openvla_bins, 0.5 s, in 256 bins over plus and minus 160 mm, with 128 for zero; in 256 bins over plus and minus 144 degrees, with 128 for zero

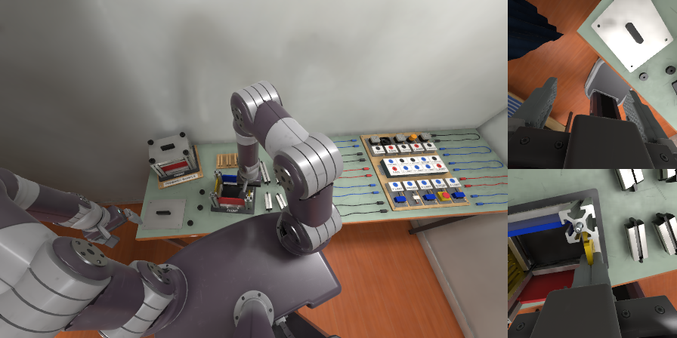R -18 86 850, 0 50 87, 100 6 -4, 5. L -440 206 657, -1 49 87, 79 -53 31, 94. Base. Camera 889, 0 -50 -87

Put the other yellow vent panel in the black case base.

128 131 134 128 128 128 0 128 128 128 128 128 128 255 128 128 128
